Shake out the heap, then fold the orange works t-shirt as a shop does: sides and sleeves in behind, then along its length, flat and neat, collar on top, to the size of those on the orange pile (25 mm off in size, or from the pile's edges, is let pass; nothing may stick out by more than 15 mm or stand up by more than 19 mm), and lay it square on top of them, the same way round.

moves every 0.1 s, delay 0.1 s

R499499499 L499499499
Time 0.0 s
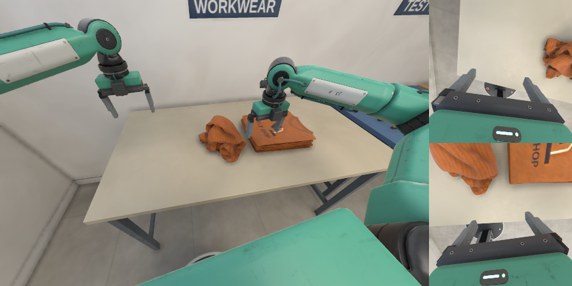C545 R543590355499600501596500529110e628548319 L426571357500600500595500530110e370528284 E483545

E507510
E522533
L500499498 E540559
E549573
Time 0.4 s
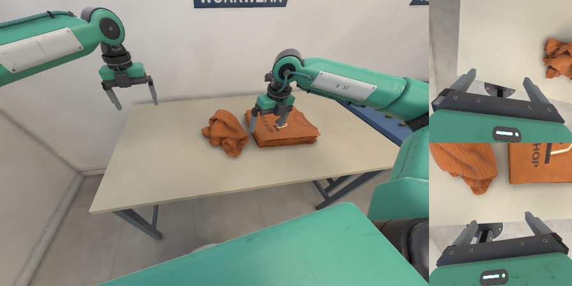C548 R548589353499600500597501525110e631547314 L431569361500600500597500526110e372527291 E486548

E542563
hold
hold
hold
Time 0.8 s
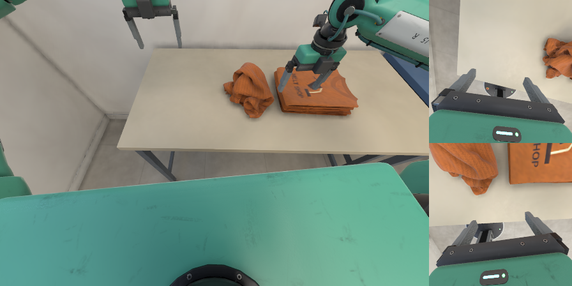C562 R567584348499600501600501509110e643543296 L453565373500600500599500510110e384522313 E495562

hold
hold
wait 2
R497503501500503500497
R494508504500507500491
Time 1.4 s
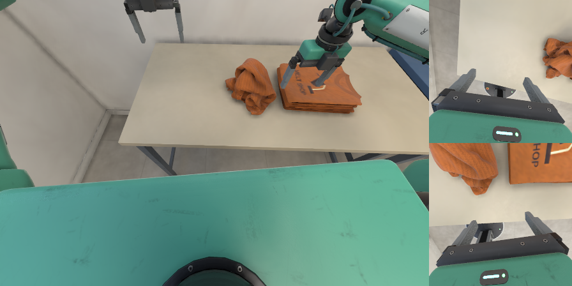C563 R568584347499600501600501508110e644542295 L454565374500600500600500510110e384522314 E495563

R490514507500512500500
R488517509500514499494
R486518509500515499500
R486518510500515500495
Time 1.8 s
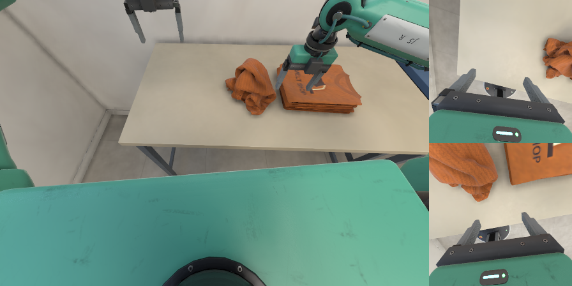C563 R564590351500600500600500491095e641543299 L454565374500600500600500510110e384522314 E495563

R487518510500516500500
R487518510501516500494
R487518509501515500500
R486519510501515500494
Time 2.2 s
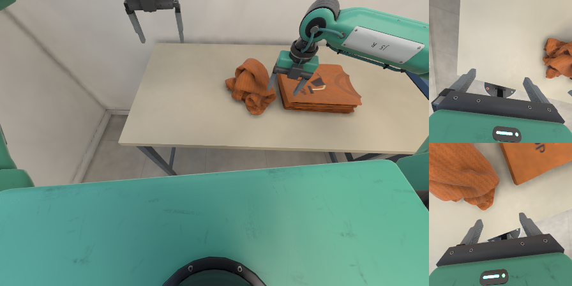C563 R558599355500600500595500469084e637546305 L454565374500600500600500510110e384522314 E495563

R486519510500516500500
R487518510500516500495e487504515
R487518510500515500500e486502515
R487517510500514500497e486505515
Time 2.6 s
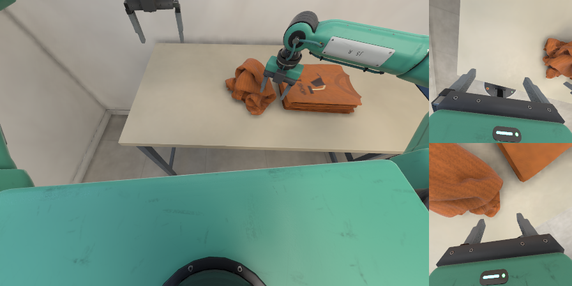C563 R553607360500600500586500448073e633548310 L454565374500600500600500510110e384522314 E495563

R490514507500512500500
R493509505501509500500
R496505502
hold
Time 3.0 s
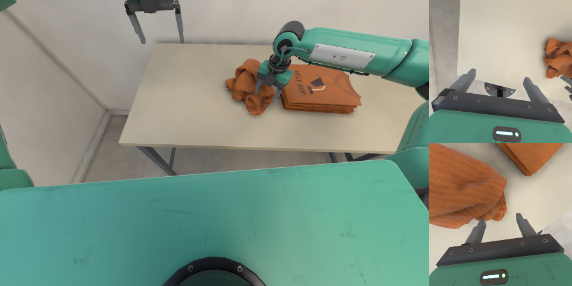C563 R549613363500600500577500436070e629550314 L454565374500600500600500510110e384522314 E495563

hold
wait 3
R500498498
hold
R499498498
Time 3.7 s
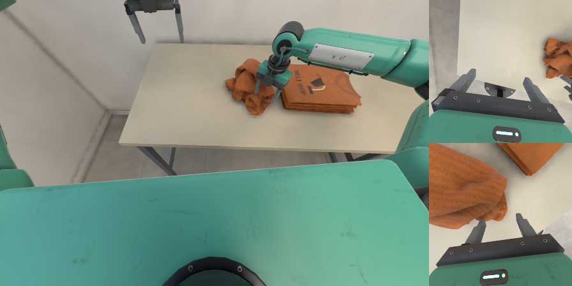C563 R549613363500600500577500436070e628550315 L454565374500600500600500510110e384522314 E495563

hold
hold
R502505499500500500497
R504511498500500500492
R506519497
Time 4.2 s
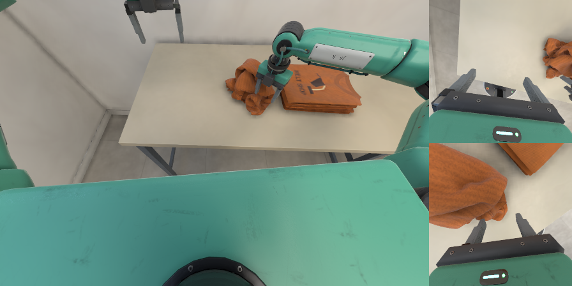C563 R550613363500600500577500436067e629551315 L454565374500600500600500510110e384522314 E495563

R506523496500500500496
R505526496
R504526498
R502527498
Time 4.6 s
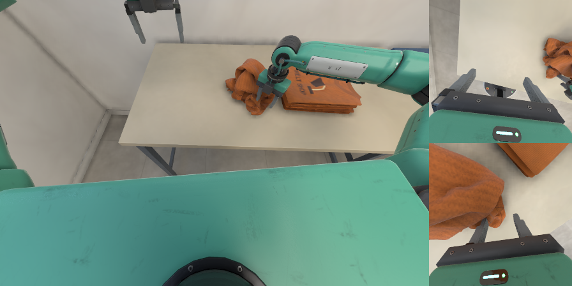C563 R552623362500600500577500436058e630555313 L454565374500600500600500510110e384522314 E495563

R501526498
R500521498
R500514499
R500507499
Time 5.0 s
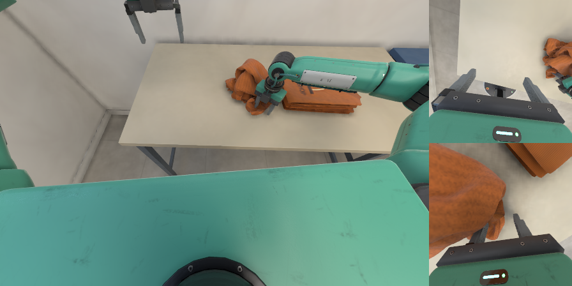C563 R553633362500600500577500436058e630559313 L454565374500600500600500510110e384522314 E495563

hold
R500506499
hold
R500505498498500499486
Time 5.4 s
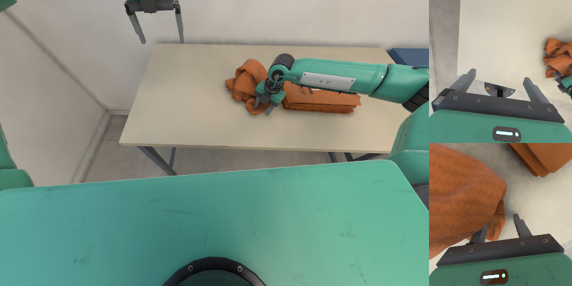C563 R553634363499600502577502436058e630560313 L454565374500600500600500510110e384523315 E495563

hold
hold
hold
R502506497499500498485 L500499499
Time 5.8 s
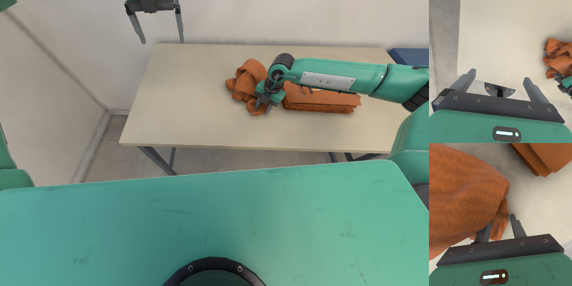C563 R552634363499600501577502436044e630560313 L454565374500600500600500510110e384523315 E495563

hold
R501505497498500499490
R501505497498500499490
R502506497498500499494
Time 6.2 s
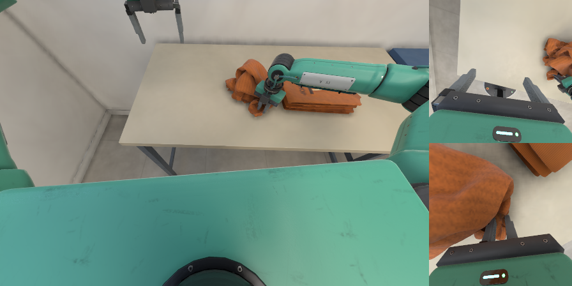C563 R552634363499600502577502436020e630560313 L454565374500600500600500510110e385523315 E495563

hold
R502505497498501499493
R502506497498501499493
hold
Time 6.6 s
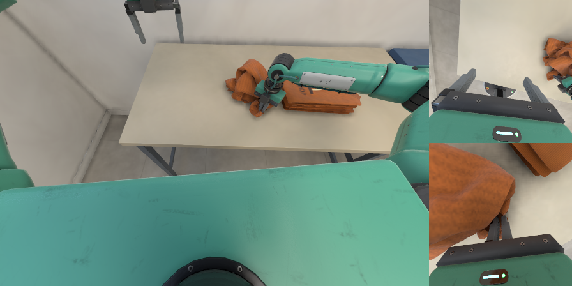C563 R552634363499600501577502436006e630560313 L454565374500600500600500510110e384523315 E495563

hold
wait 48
R501498498e499496502
R501490498
R499479500499500499495
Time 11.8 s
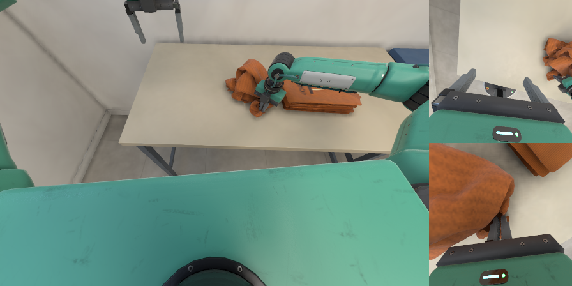C563 R553633362500600500576501435005e630559313 L454565374500600500600500510110e384522315 E495563

R497469501
R496464502
R496465501
R496466502500498500500
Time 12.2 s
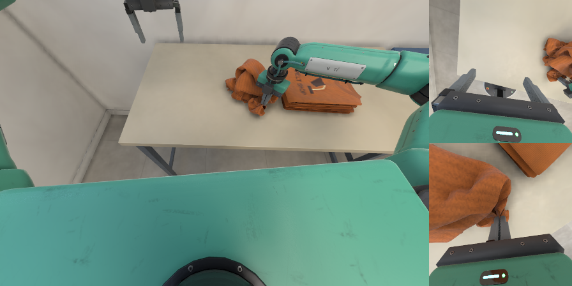C563 R552621363500600500576500435002e630554314 L454565374500600500600500510110e384522314 E495563

R495467503500497500500
R494467503500494500500e493484506
R493467504500491500500
R492467504500490500500
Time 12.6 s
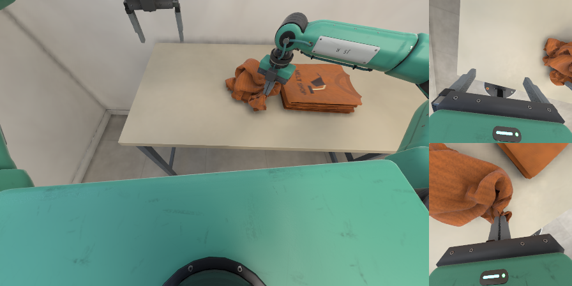C563 R549606364500600500580500440002e628548315 L454564374500600500600500510110e384522314 E495563

R491467505500491500500
R490468505500491500500
R489468506500491500500
R489468505500492500500
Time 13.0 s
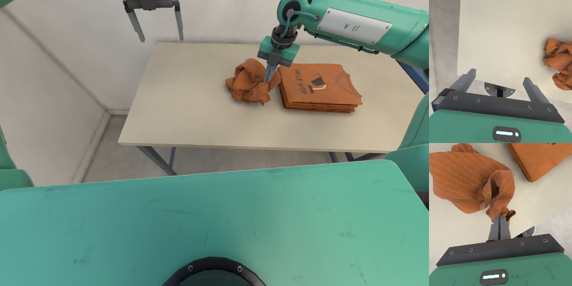C563 R546593367500600500588500452002e625543317 L454564374500600500600500510110e384522314 E495563

R489468505500493500500
R489469505500493500500
R489469506500493500500
R488468506501493500500
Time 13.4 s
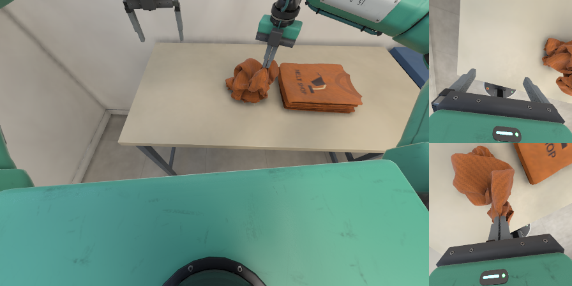C563 R541580369500600500592500461002e621538320 L454564374500600500600500510110e384522314 E495563

R488469506501493500500e484483509
R488468505500494499500
R489470505500494500500
R491476504500495500500
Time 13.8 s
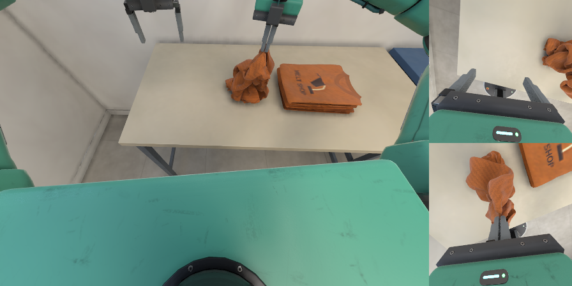C563 R537568372500600500595500470002e615532323 L454565374500600500600500510110e384522314 E495563

R494483503500497500500
R497490501
R499496499500499500500
hold
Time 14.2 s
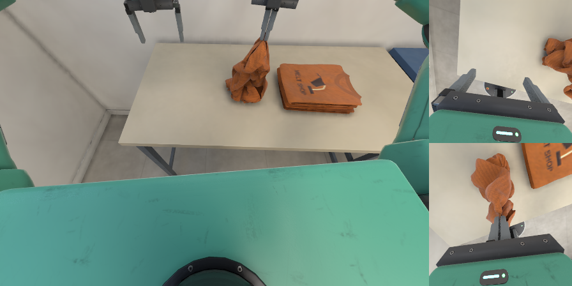C563 R535562374500600500596500473002e611528325 L454565374500600500600500510110e384522314 E495563

hold
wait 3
R500500499
hold
hold
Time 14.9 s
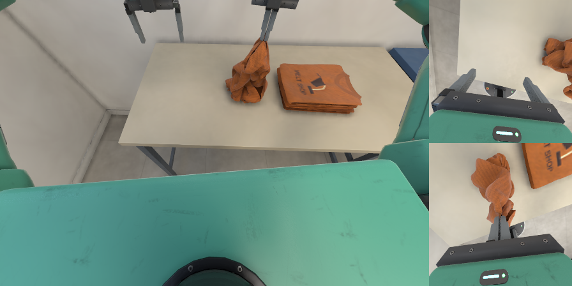C563 R535562374500600500597500474002e611529325 L454565374500600500600500510110e384522314 E495563

hold
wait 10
R494492500503498500500 L492500494502502500500
R487484502506495500500 L484502489505504499500
R479475503510492500500 L474502484507507498500
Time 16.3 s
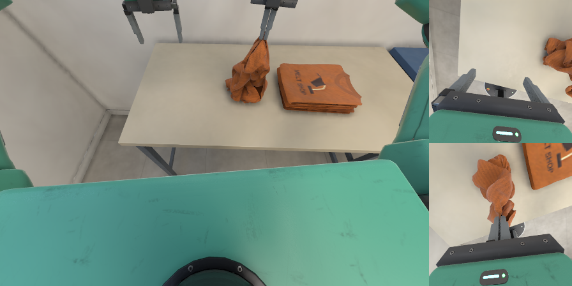C563 R533561374500600502597501476002e610528325 L452565372500600501600500508110e382522313 E495563

R474469504512491500500 L468503481508508498500
R472467506513490501500 L465504480509509498500
R474468506512490501500 L466504479509509498500e463509468
R474467507512490501500 L466504479509509499500
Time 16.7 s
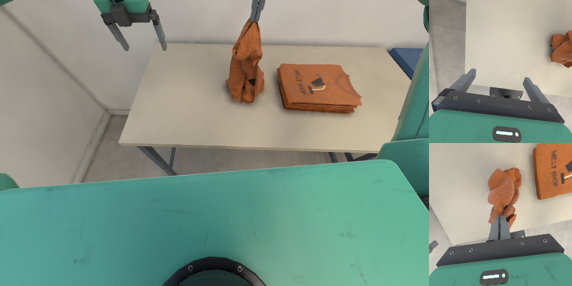C563 R523549377498598518599504489002e605523327 L440567366504599514600497496110e368526303 E495563

R473466506512490500500e481482502 L467503479509509499500
R473466505513489500500e482482501 L467503479509509498500
R473466505513489501500e483484501 L467503480508509498500
R474467505513490501500 L467503480508509498500
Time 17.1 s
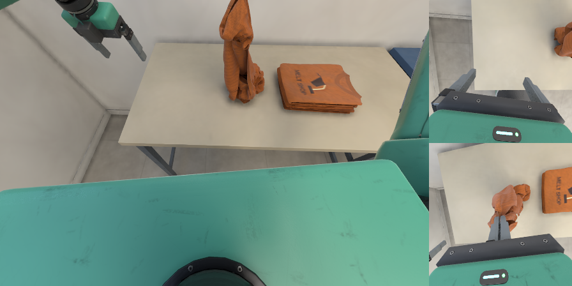C563 R512535379494594534600505505002e598515328 L426568357508596526598496482110e353531287 E495563

R474466506513490501500 L468503480509509499500
R474467506512490501500 L468503479509509499500
R474466505512489501500 L468503479509509498500
R474466505513490501500 L468503479509508498500
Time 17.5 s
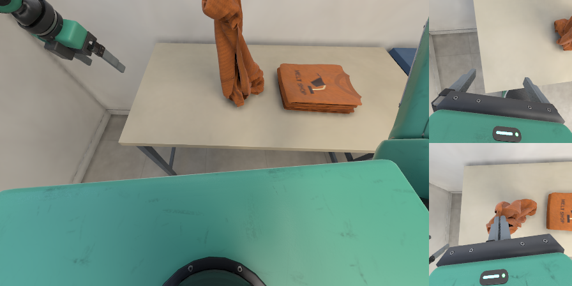C563 R501521382487586549598504520002e591509328 L412570349514592536595498469110e342538268 E495563

R475467504512490501500 L470502480509508498500
R480473504510492501500 L475502483507507499500
R487481503507494501500 L483501488505505499500
R494490502504497501500 L492500494
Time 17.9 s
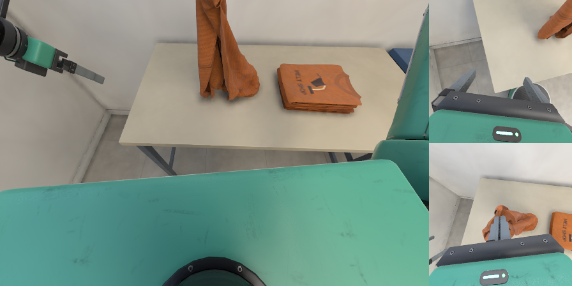C563 R491510384480578559595500532002e585504328 L401572342521587545591499459110e336545247 E495563

R500496500502499500500 L499499498
hold
hold
hold
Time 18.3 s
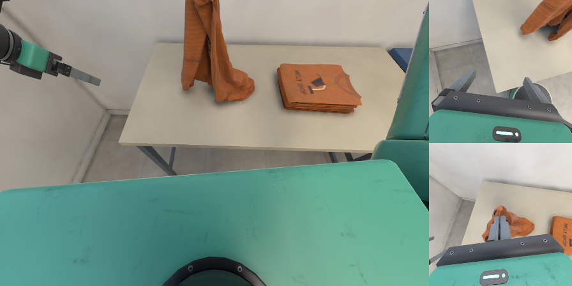C563 R490508385478577561594500534002e584503328 L399572341522586545591500458110e335547243 E495563

hold
L501498498
R503498498 L502498498
L502498498
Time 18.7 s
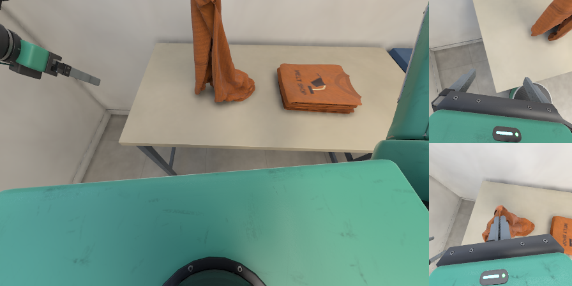C563 R490508385479577561594500534002e584503328 L399572341522586545591500458110e335547243 E495563

hold
R501499499
hold
R501498499 L501498499
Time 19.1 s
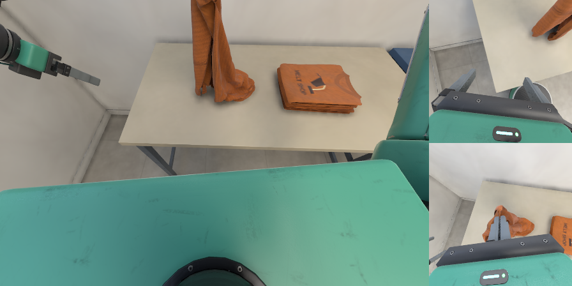C563 R490508385479577561594500534002e584503328 L399571340522586545591500458110e335547243 E495563

R502495499e500496500 L501495499e500494502
R502491498e500491500 L501491499e500489502
R502486498e500487500 L501486499e500486502
R501482498e499485501 L501483499e500483502
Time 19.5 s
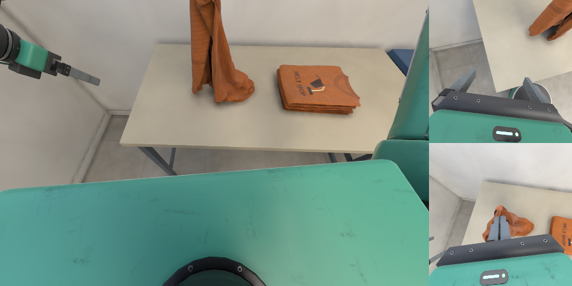C563 R490508385479577561594500534002e584504327 L399571340521586545591500458110e335547243 E495563

R501478499e498481501 L501479499e500479502
R501476499e498479501 L502475499e500477503
R501472499e498477500 L502471499e500477504
R501472498e498477500 L501472499e500477503
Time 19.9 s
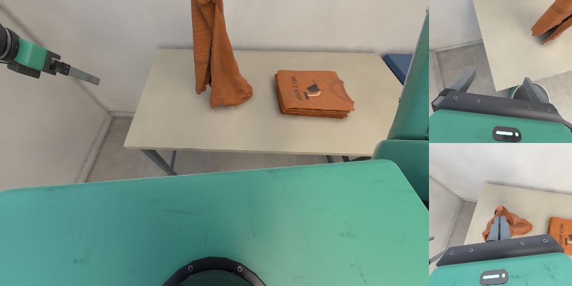C563 R490507385479577561594500534002e584504327 L399571341522586545591499458110e335547243 E495563

R502475498e499478500 L501476498e500477502
R502479498e500480501 L501479498e500479502
R502476499e499479501 L501476499e500477503
R501477499e499479501 L501477499e500477502
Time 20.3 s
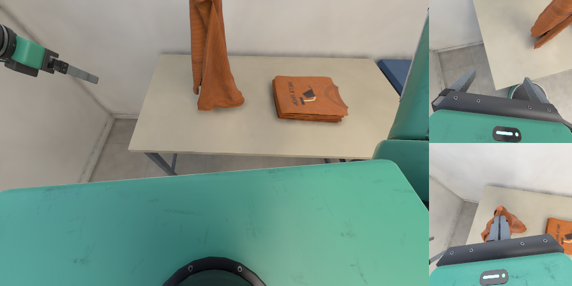C563 R490506384479577561594500534002e584504327 L399570340521586545591499458110e335547243 E495563

R501477499e499479501 L502476499e500477502
R502477498e499479501 L502477499e500477502
R502477498e499480501 L501478499e500478502
R502479498e499480501 L501479499e500479502
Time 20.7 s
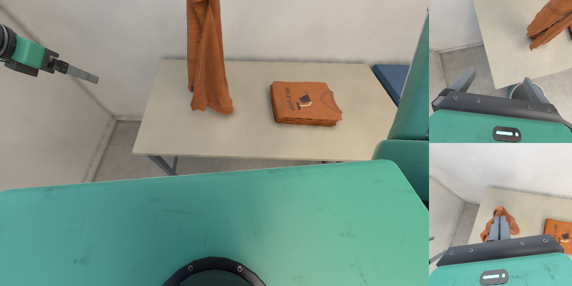C563 R490506385479577561594500534002e583503327 L399570341522586545591499458110e335547243 E495563

R501477499e499479501 L501477499e500479502
R501475499e499478501 L501475499e500477503
R501475498e499478501 L501475498e500476502
R502475498e499478500 L502475498e500476502
